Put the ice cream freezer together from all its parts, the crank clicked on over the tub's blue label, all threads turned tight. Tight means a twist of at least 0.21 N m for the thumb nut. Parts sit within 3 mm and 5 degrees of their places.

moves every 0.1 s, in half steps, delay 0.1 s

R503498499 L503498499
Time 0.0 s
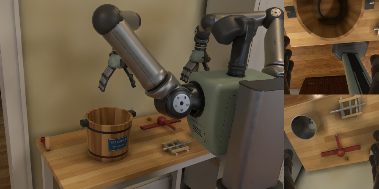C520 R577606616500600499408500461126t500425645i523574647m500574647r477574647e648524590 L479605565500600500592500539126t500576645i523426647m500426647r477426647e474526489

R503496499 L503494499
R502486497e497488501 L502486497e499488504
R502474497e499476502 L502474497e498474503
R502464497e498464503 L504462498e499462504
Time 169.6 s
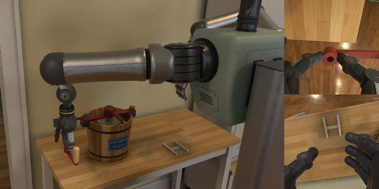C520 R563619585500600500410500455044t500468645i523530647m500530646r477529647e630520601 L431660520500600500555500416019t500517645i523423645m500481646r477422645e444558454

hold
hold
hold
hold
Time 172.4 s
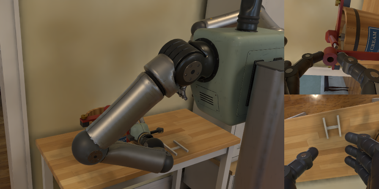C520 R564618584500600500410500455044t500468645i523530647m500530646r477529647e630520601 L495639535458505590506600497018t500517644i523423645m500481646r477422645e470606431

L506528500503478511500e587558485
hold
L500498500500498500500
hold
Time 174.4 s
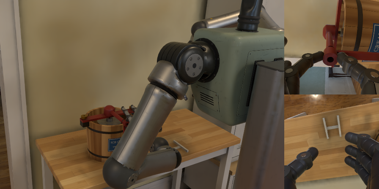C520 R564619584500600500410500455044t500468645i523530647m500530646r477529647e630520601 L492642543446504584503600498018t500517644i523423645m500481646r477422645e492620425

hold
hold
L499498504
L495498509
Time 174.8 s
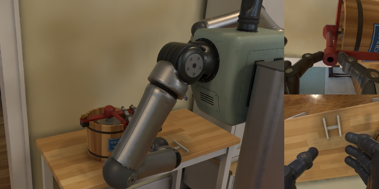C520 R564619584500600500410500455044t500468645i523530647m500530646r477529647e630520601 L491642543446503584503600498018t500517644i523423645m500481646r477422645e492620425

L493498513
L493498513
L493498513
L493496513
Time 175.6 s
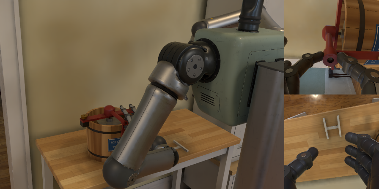C520 R564618584500600500411500455044t500468645i523530647m500530646r477529647e630520601 L490643546446504584503600498018t500517644i523423645m500481645r477422645e492621427

L501496499
L505496494
L507496490
L508496488
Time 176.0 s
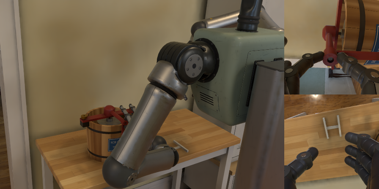C520 R564619585500600500410500455044t500468645i523530647m500530646r477529647e630520601 L490642546446504584503600498018t500517644i523423645m500482646r477422645e492621427

hold
Lm500534482
hold
L507498493t500481491m500526488
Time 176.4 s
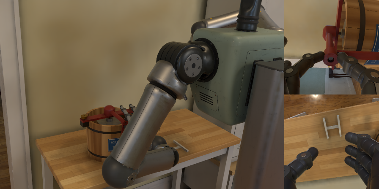C520 R564619585500600500410500455044t500468645i523530647m500530646r477529647e630520602 L490642546446503584503600498018t500517645i523423645m500482646r477422645e492621426

L504498496t500493498m500509497
L501498499t500501500m500499500
hold
hold
Lt500500499m500500499
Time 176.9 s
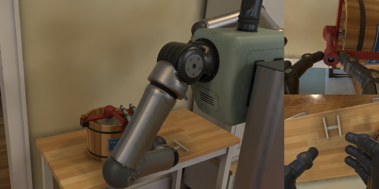C520 R564618584500600500410500455044t500468645i523530647m500530646r477529647e630520601 L490642546446503584503600498022t500520645i523423645m500480646r477422645e492621426

Lt500502500i500498499m500497500r500498499
Lt500508499i500491495m500493500r500491495
L503498497t500513500i500486492m500489501r500486492
L511498483t500510500i500482489m500492501r500484491
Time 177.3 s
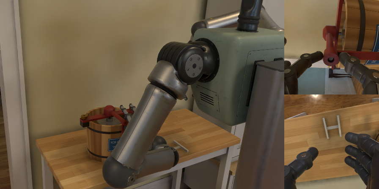C520 R564619584500600500410500455044t500468645i523530647m500530646r477529647e630520601 L490642546446503584503600498027t500522645i523420644m500477646r477420644e492621426

L521500465t500506500i500486491m500496500r500485490e515496473
L532500448t500502500r500489492e528494455
L540498439i500494496r500493494e537490442
L544498432i500495497e547486435
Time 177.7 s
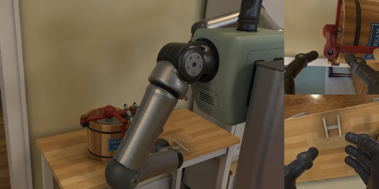C520 R564619585500600500410500455044t500468645i523530647m500530646r477529647e630520601 L494642540446504584503600498044t500531645i523403633m500470646r477401633e495620421

L543498433e550482434
L527498457i500499499r500497497e532488459
Le512496487
Li500498498
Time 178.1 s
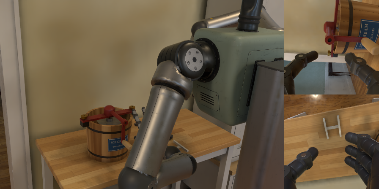C520 R564618584500600500410500455044t500468645i523530647m500530646r477529647e630520601 L502642527446504584503600497044t500531645i523399631m500470646r477400631e504617408

L500500500
hold
L503498497i500497497
L503498497
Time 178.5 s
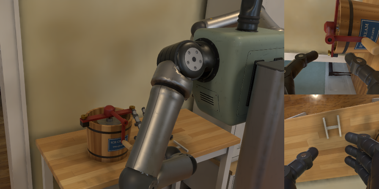C520 R564619585500600500410500455044t500468645i523530647m500530646r477529647e630520602 L502642527446504584503600498044t500531645i523399631m500470646r477399631e504617408

L501500496
hold
hold
hold
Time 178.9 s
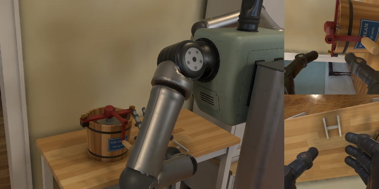C520 R564619584500600500410500455044t500468645i523530647m500530646r477529647e630520601 L502642527446504584503600498044t500531645i523399631m500470646r477399631e504616408

hold
hold
hold
hold
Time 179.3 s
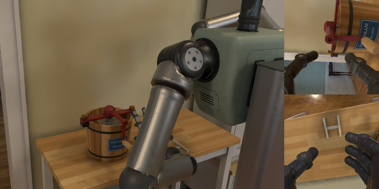C520 R564619584500600500410500455044t500468645i523530647m500530646r477529647e630520601 L502642527446504584503600498044t500531645i523399631m500470646r477399631e504616408

hold
hold
hold
hold
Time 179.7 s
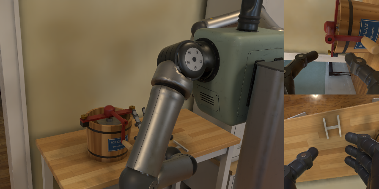C520 R564619584500600500410500455044t500468645i523530647m500530646r477529647e630520601 L502642527446504584503600498044t500531645i523399631m500470646r477399631e504616408

done
